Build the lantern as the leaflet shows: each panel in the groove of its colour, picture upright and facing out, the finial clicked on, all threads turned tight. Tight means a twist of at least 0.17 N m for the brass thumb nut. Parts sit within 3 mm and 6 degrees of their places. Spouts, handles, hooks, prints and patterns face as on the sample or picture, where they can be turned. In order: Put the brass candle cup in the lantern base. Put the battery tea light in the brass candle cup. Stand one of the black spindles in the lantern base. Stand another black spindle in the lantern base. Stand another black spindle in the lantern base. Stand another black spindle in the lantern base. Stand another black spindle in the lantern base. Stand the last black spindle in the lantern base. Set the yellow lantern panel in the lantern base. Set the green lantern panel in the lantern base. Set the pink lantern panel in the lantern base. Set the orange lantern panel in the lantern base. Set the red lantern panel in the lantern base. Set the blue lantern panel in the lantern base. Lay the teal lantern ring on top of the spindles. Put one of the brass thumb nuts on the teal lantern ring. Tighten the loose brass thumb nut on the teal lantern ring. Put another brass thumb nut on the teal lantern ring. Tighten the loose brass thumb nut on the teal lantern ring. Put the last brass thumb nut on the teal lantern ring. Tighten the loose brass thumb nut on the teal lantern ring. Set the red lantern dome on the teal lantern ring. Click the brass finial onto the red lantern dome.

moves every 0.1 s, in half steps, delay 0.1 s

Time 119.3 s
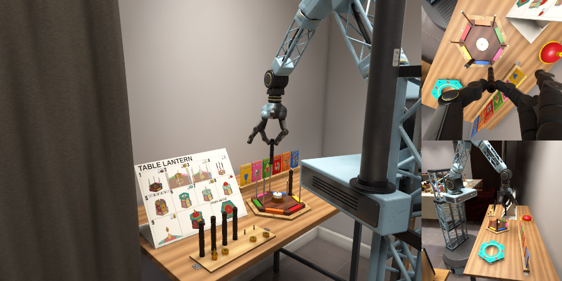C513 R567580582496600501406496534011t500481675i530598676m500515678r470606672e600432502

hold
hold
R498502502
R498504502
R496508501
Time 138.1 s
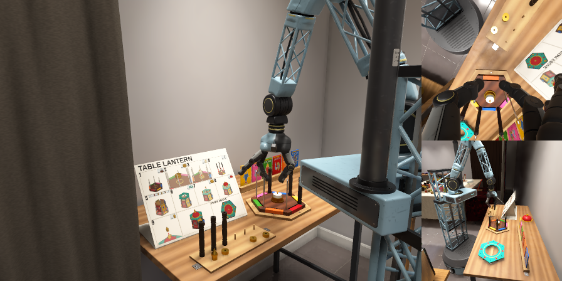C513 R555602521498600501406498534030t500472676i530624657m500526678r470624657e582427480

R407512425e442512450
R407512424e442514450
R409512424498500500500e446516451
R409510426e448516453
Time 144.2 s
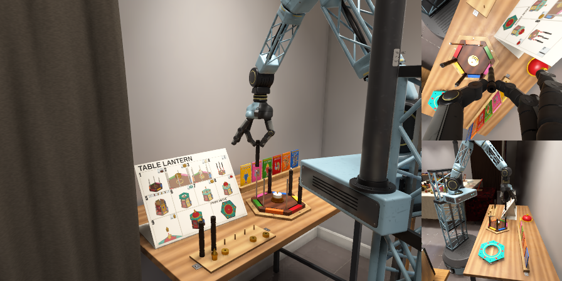C513 R548577567496600501406496534011t500481675i530600675m500515678r470599675e582430487

hold
hold
hold
R500500500
hold
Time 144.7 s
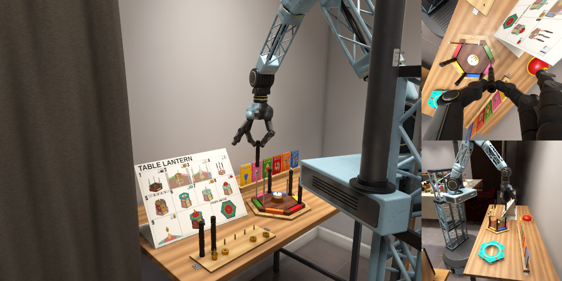C513 R549578567496600501406496534011t500481675i530600675m500515678r470599675e582430487

hold
R500502500
R500504500
R500508502
R500510502
R500510502
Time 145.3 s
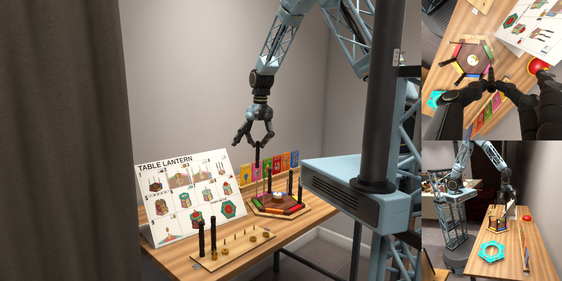C513 R548579567496600501406496534011t500481675i530600675m500515678r470599675e582430487

R498508500
R498508500
R500508500
R502508500
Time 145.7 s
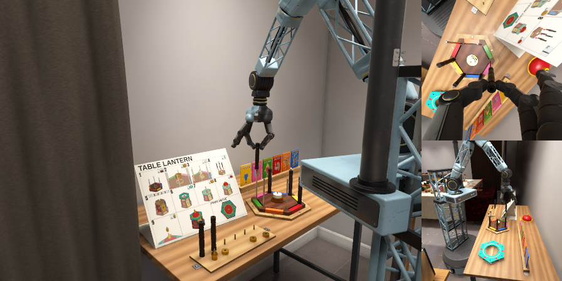C513 R548581567496600501406496534011t500481675i530600675m500515678r470599675e581431488

R500508500
R500508500
R500510500
hold
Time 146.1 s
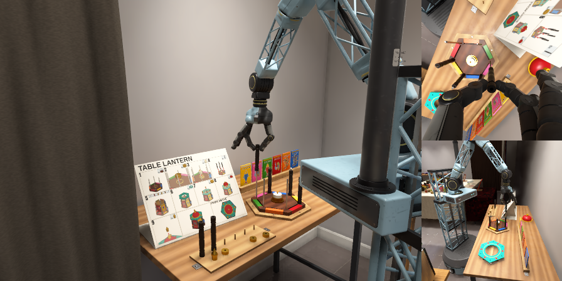C513 R548582567496600501406496534011t500481675i530600675m500515678r470599675e580432489

R500504500
hold
R500500500
hold
R500502500
R500516500
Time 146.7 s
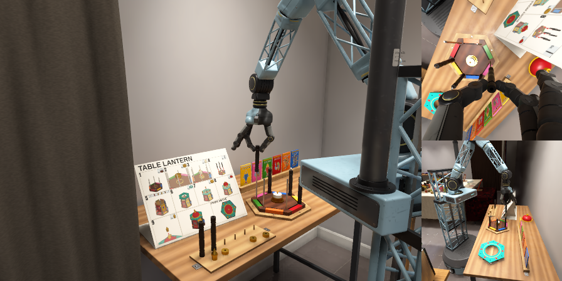C513 R548583567496600501406496534011t500481675i530600675m500515678r470599675e580432490

R500536500
R500562500
R500582500
R500594500e465544552
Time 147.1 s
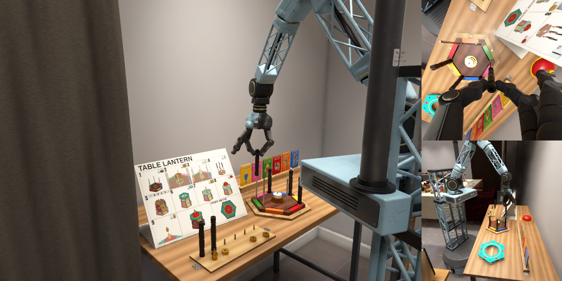C513 R548590567496600501406496534011t500481675i530600675m500515678r470599675e577435494

R498592500e467546552
R500582500e474544547
R500568500e482538542
R500550500e488528531
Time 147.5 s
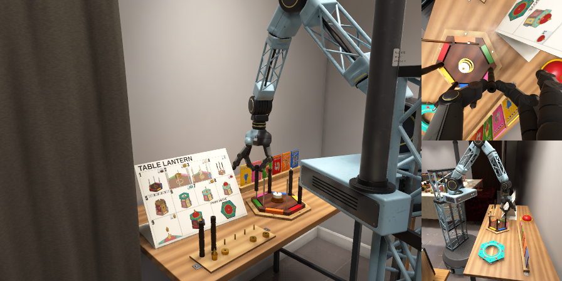C513 R548608567497600501406497534011t500481675i530600675m500515678r470599675e571444504

R500530500
R500514500
R500504500
hold
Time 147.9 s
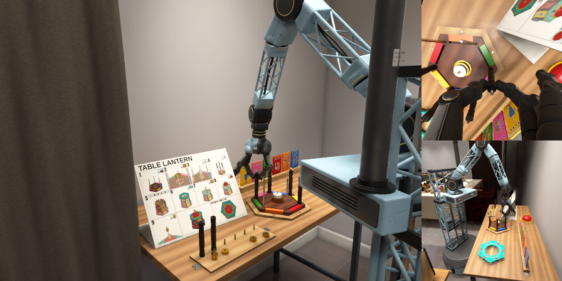C513 R548616567497600501406496534011t500481675i530600675m500515678r470599675e569448508

hold
Rt500507498m500490497
R500502500t500499500m500499500
Rm500501500
Rt500499500
Rt500499500m500500499
Rt500499500m500501500
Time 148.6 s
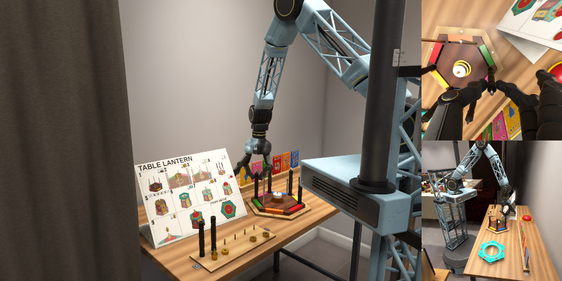C513 R548616567496600501406496534015t500479676i530600675m500518678r470599675e569448509

Rt500495500i500502499m500505500r500502499
Rt500493500i500513492m500507500r500513492
Rt500495500i500519488m500505500r500519488
Rt500498500i500518487r500518488
R500490500i500512491r500512491
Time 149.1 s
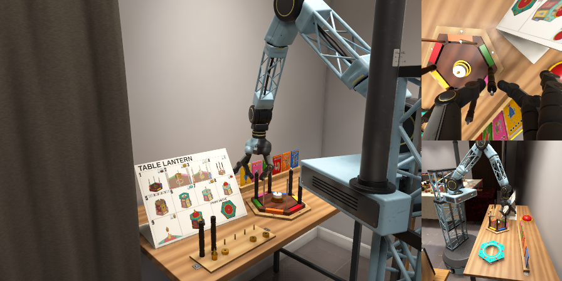C513 R548616567496600501406496534025t500474676i530610669m500523678r470609669e569448509

R500472500i500508493r500508493
R500452500i500505495
R500440498r500505496
R500442498t500498500i500505496m500503500
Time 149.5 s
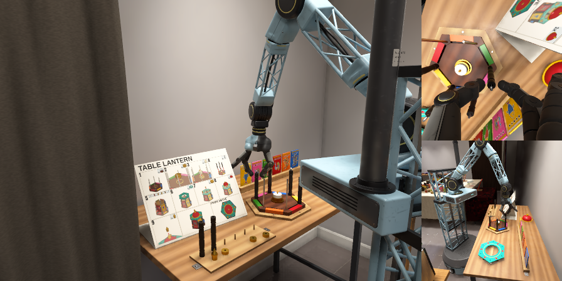C513 R548611567496600501406496534026t500474676i530621660m500523678r470620662e570445506

R502448500i500505496r500505496
R500442500m500502500
R500422500i500503497
R500398500r500501499e527458443
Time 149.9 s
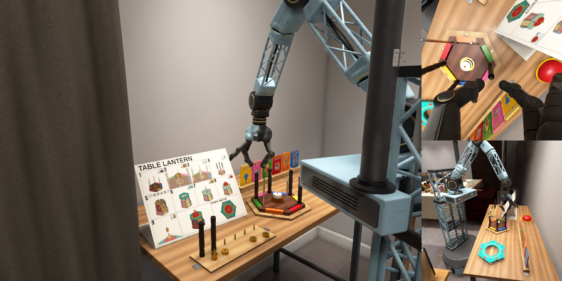C513 R548600567496600501406496534030t500472676i530623658m500526678r470624658e574439499

R502386500r500502498e534456436
R500380500e538456436
R500378502
R498378498
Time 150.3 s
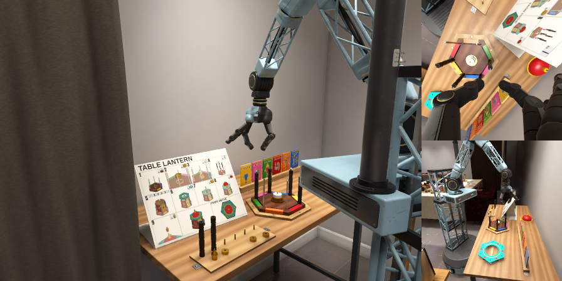C513 R548578567496600502406496534030t500472676i530624657m500526678r470623659e581430487

R493382489
R485402472
R474434454
R462478435
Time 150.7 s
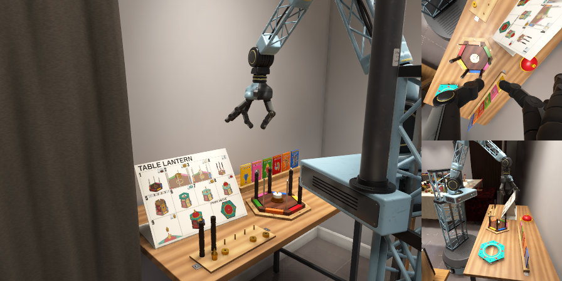C513 R547555565496600502406496534030t500472676i530625657m500526678r470623659e591423476

R452516419498500498500
R449544407
R450558405
R449562407
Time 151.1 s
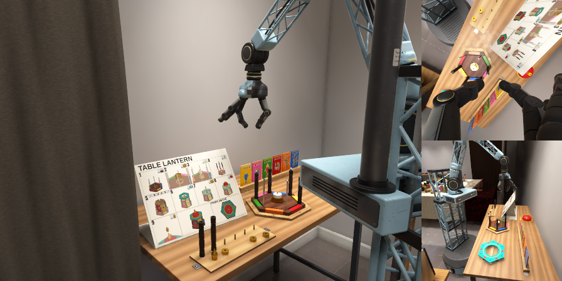C513 R538555550497600501406497534030t500472676i530625657m500526678r470623659e592421469

R449564409
R449564407498500500500e462508483
R451564407
R449564409
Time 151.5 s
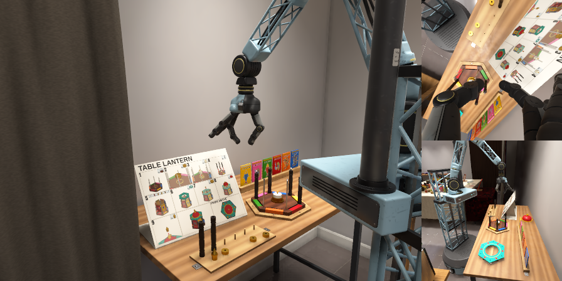C513 R528568531498600501406497534030t500472676i530625657m500526678r470623659e587422466

R449564409500500500500
R451564407
R449564407
R449564407498500500500
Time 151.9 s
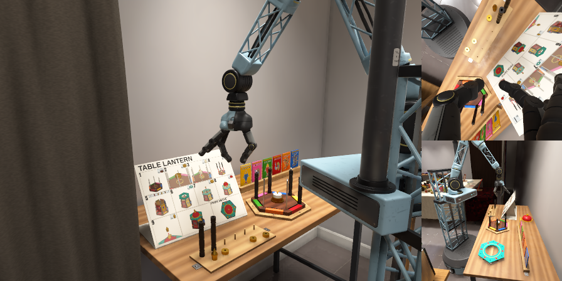C513 R518581512498600501406498534030t500472676i530625657m500526678r470623659e577425462

R449562409
R449562409
R451562407500500500500
R453562409
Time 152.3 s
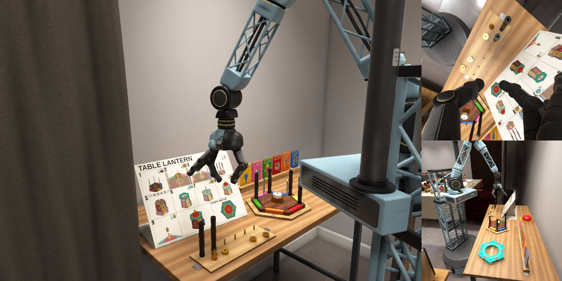C513 R508594494499600500406499535030t500472676i530625657m500526678r470623659e565430458

R455560414
R461550428498500500500e448532469
R470536448
R484520470
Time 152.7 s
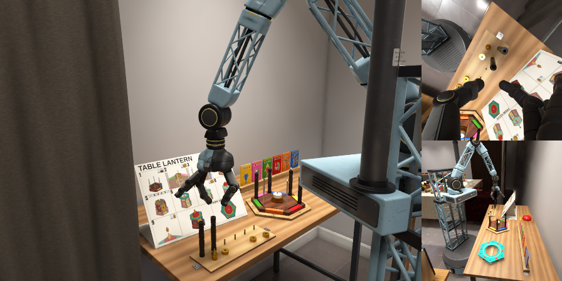C513 R499606477500600501406500535030t500472676i530625657m500526678r470623659e553437452

R494508487
R501502496
hold
hold
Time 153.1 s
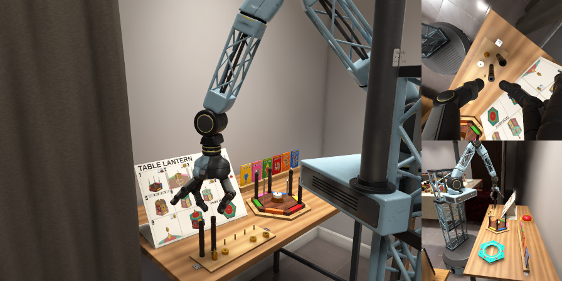C513 R497609473500600500406500535030t500472676i530625657m500526678r470623659e550439450

hold
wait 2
R500512502
R502526502
R502538502
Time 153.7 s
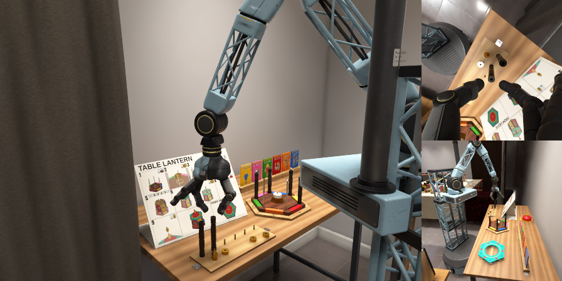C513 R497610473500600500406500535030t500472676i530625657m500526678r470623659e549439450

R500540500t500501500m500499500r500502498
R500538500t500505500m500495500
R500532500
R502520500t500505500m500495500
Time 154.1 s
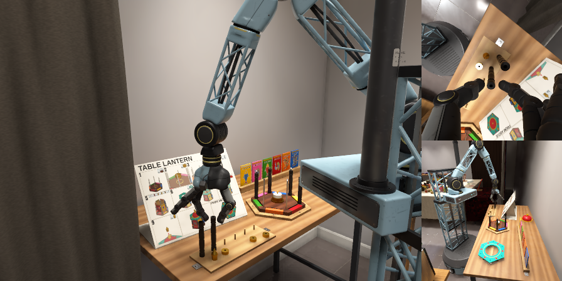C513 R497618473500600500406500535026t500474676i530625657m500524678r470622659e544444452

Rt500505500m500495500
Rt500505500m500495500
Rt500505500m500495500
Rt500505500m500495500
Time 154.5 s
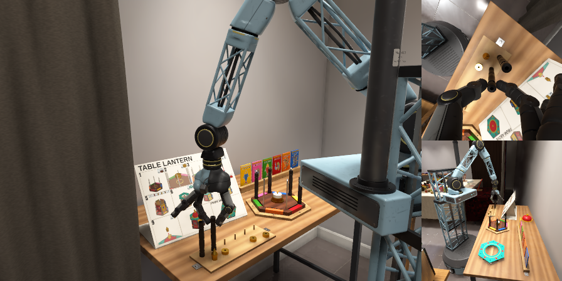C513 R497620473500600500406500535015t500479676i530625657m500518678r470622660e542445453

Rt500502499m500496498
Rt500506497i500495505m500488495r500499500
Rt500511495i500493506m500481491r500496504
Rt500512495i500493506m500481492r500493506
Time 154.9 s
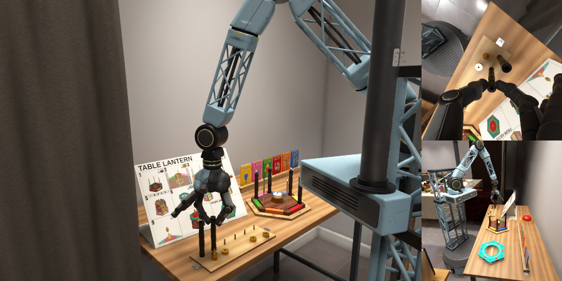C513 R497620473500600500406500535012t500481675i530623659m500516678r470620661e542445453

Rt500512495i500492506m500481492r500493505
Ri500492506r500493505
R500490500i500492506r500493505
R500474500i500492505r500493505
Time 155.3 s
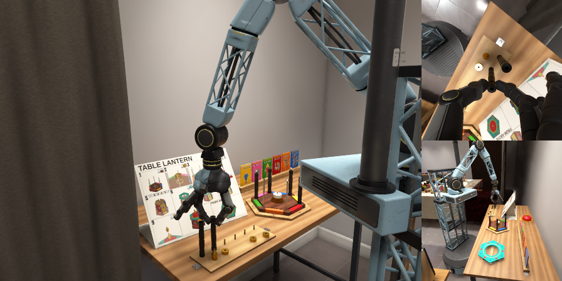C513 R497620473500600500406500535011t500481675i530613666m500516677r470612668e542445453

R500458500i500492505r500494504
R502452500i500492505r500497502
R511454507500498500500i500492504r500501499
R524454519i500494503r500501499
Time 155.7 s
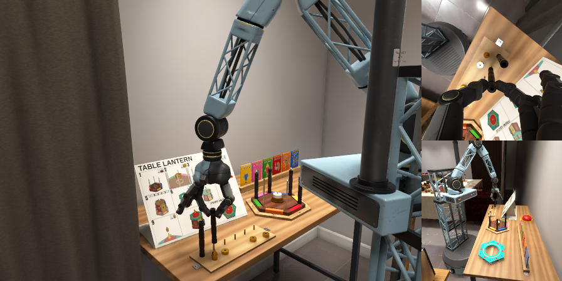C513 R497612473500600500406500535011t500481675i530604672m500516677r470605672e547441451

R547452538
R570452555502500500500i500495502r500497502
R586454568r500496502
R592458570e571462525
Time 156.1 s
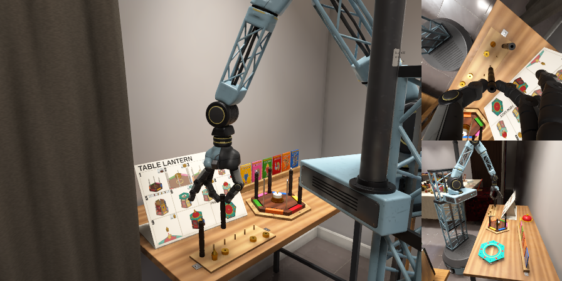C513 R508602481499600501406499534011t500481675i530598675m500516677r470605672e558434454

R592460572500500500500e571466525
R592462572i500499501r500497501e572468523
R591462574r500496502e572472521
R593462575502500500500e572474517
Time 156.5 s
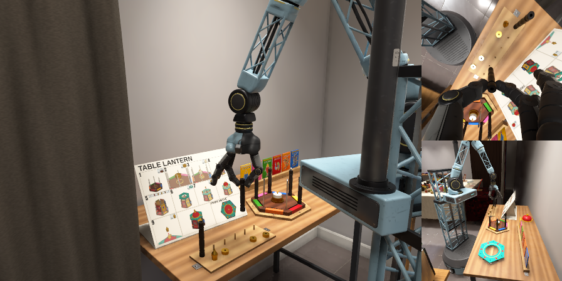C513 R526594496498600501406498534011t500482675i530595676m500516677r470601674e573426460

R592462572r500496502e571476515
R594462573e567478511
R591464574500502500500e563482508
R591464574e560486504
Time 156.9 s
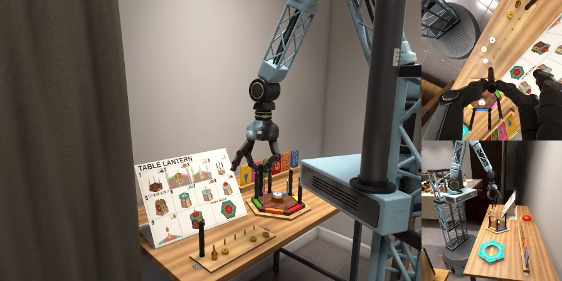C513 R544587511497600501406497534011t500482675i530595677m500516677r470597676e588421463

R594462573e556486501
R592462572502500500500r500498500
R590468570
R584474567
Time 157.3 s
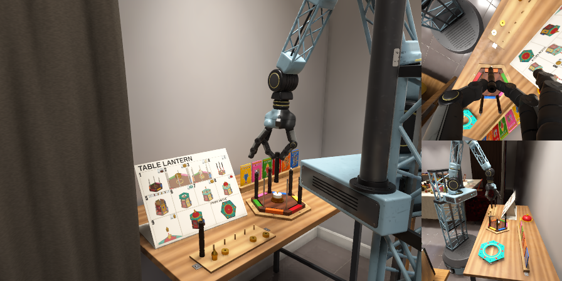C513 R562579525496600501406495534011t500482675i530595677m500516677r470595676e600418464

R568486555
R544500538
R524508519
hold
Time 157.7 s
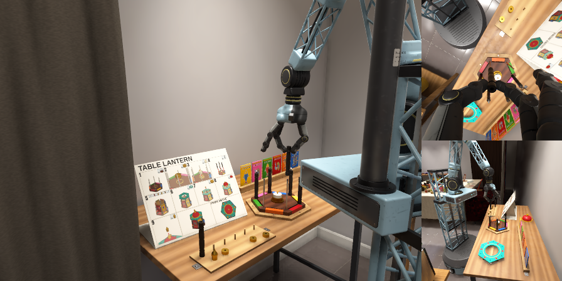C513 R574577535496600501406496534011t500482675i530595677m500516677r470594676e605418466

hold
R500500500
hold
hold
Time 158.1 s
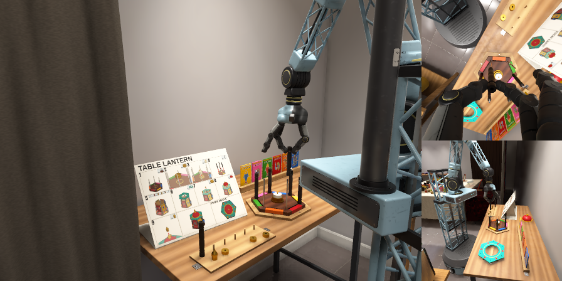C513 R575578535496600502406496534011t500482675i530595677m500516677r470594676e604418467

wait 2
R500502500
R498506500
R498508500
R496508499
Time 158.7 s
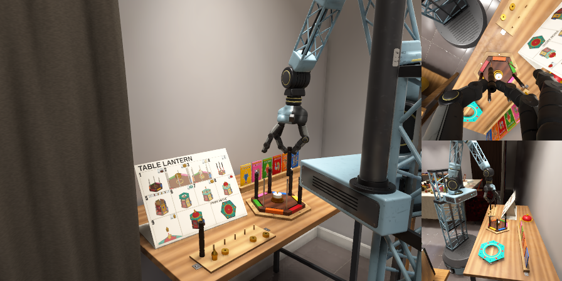C513 R575578535496600502406496534011t500482675i530595677m500516677r470594676e604418467

R498508502
R498508502
R498508502
R498508500
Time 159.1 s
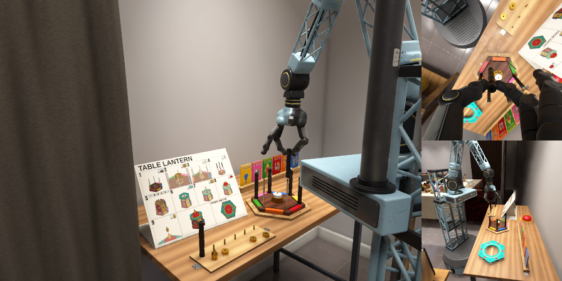C513 R574580536497600502406496534011t500482675i530595677m500516677r470594676e602419469

R500508498
R500510498
R500510500
R500508500
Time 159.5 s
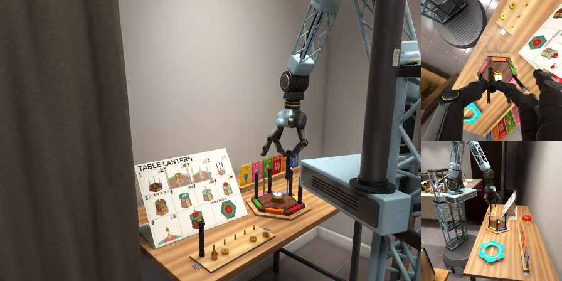C513 R574582535496600502406496535011t500482675i530595677m500516677r470594676e601419470

R500506500
hold
hold
hold
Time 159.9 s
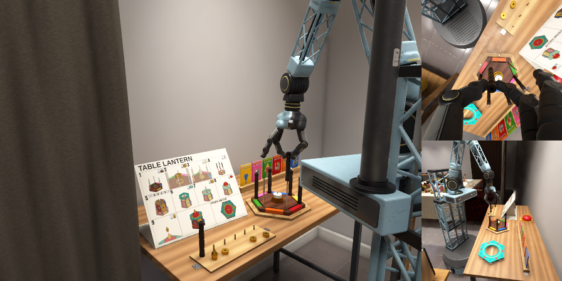C513 R574583536496600502406496534011t500482675i530595677m500516677r470594676e600420471

R500516500
R500538500
R500566502
R500582502
R500592500
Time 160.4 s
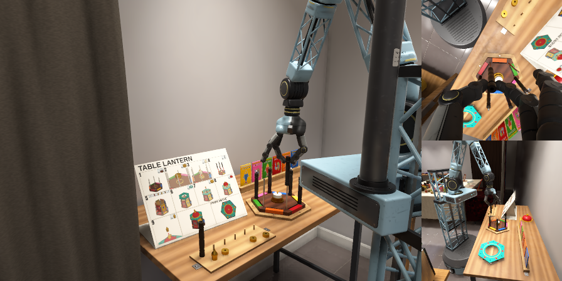C513 R574590536497600502406496534011t500482675i530595677m500516677r470594676e596422477

R500592500
R500582500
R500568500
R500548500
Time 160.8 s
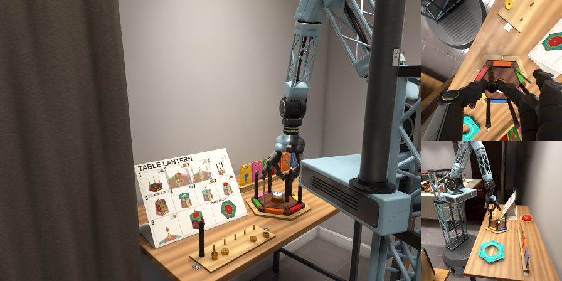C513 R574608536497600501406497535011t500482675i530595677m500516677r470594676e588431494

R500532500
R500514500
hold
hold
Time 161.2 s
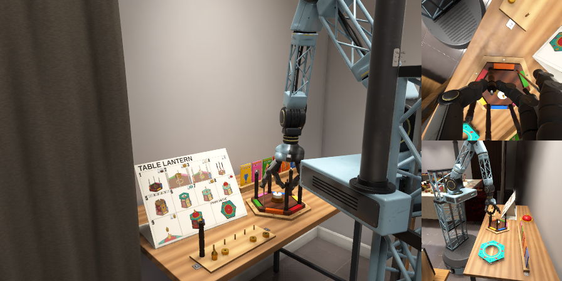C513 R574616536497600501406496534011t500482675i530595677m500516677r470594676e587436502

hold
R500500500t500506498m500490497
R500502500t500501500m500499500
Rt500499500m500501500
hold
Rt500499500m500500499
Rt500499500i500502499m500501500r500502499
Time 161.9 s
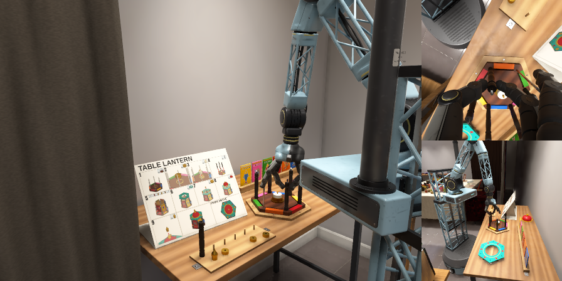C513 R574616536496600502406496534014t500480675i530595677m500518678r470594676e587436503

Rt500495500m500505500
Rm500505500
Ri500503499r500503499
Ri500515492r500515492
R500490500i500520488r500520489e498494488
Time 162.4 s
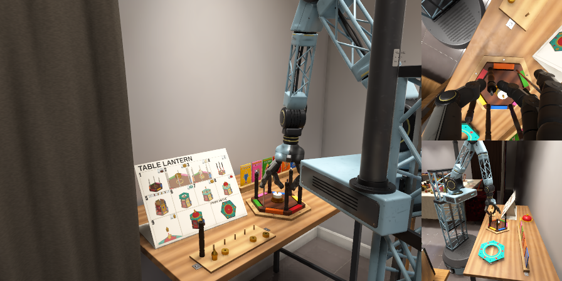C513 R574616536496600502406496534023t500476675i530597676m500522678r470596675e587436503

R500472500i500519487r500519488e500482468
R500452498i500515489r500514490e505470448
R502440498i500510492r500510492e510464437
R498442498t500497501m500503501e510468435
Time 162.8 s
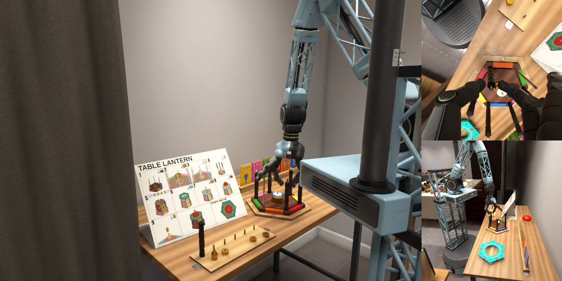C513 R574611536496600502406496534024t500475675i530618663m500523678r470617663e587433497

R493450495500498500500i500503497e508474440
R476458481500496500500r500502498
R451466461500494500500t500498500i500501499
R427478442500492498500i500504496m500501500
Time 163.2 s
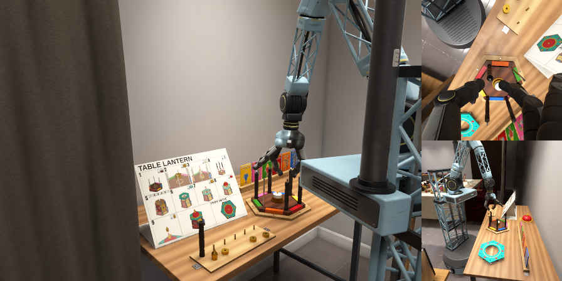C513 R572600534496600502406495533029t500473676i530622659m500525678r470624658e589427485

R412494428498490498500
R407506424498488498500i500504497
R405512423498488498500
R405514423500490500500i500502498
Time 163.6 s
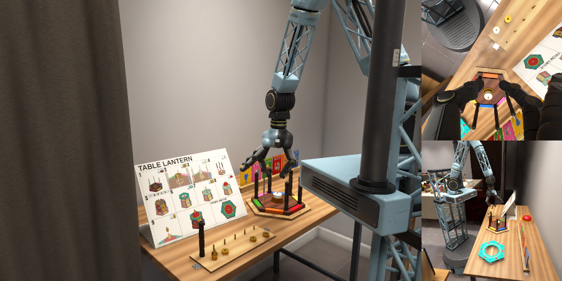C513 R556598521497600501404497527031t500472676i530623659m500526678r470625657e583425475

R403514421500490500500
R405514423500490500500e445514459
R405514423498488500500e445516457
R405514423498488500500e449518459
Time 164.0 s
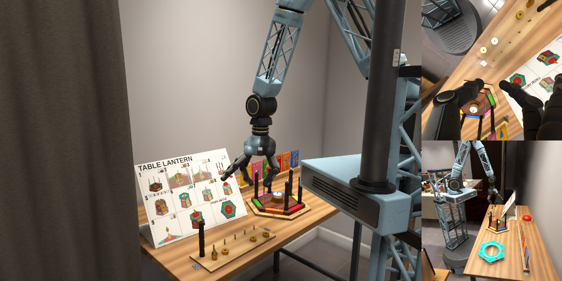C513 R537601506498600502402498520031t500472676i530625657m500526678r470625657e573428466

R405514423498488500500e451518459
R405512423500490502500e451520457
R405514421500490502500e451522455
R407514424500488500500
